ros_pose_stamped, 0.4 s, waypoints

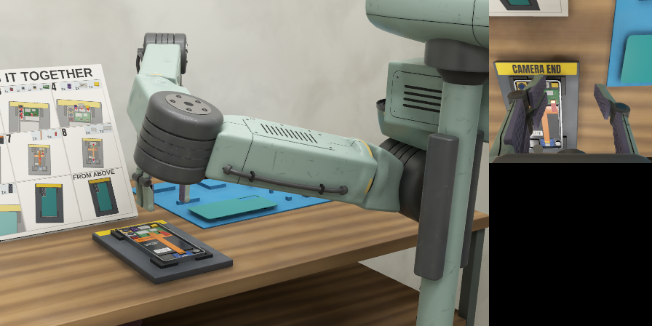R 657 100 69, 0 0 -100, -19 -98 0, 64. Base. Camera -332 943 477, 67 -70 -26, -72 -70 3
pose: {position: {x: 0.6570, y: 0.1002, z: 0.0687}, orientation: {x: 0.995, y: -0.096, z: 0.000, w: 0.001}}
gripper: {position: 0.0640}
base: {forward: 0.0000, left: 0.0000, turn_left: 0.000}

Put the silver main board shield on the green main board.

pose: {position: {x: 0.6963, y: -0.0401, z: 0.0735}, orientation: {x: 0.996, y: -0.090, z: -0.002, w: 0.000}}
gripper: {position: 0.0587}
base: {forward: 0.0001, left: 0.0000, turn_left: 0.000}
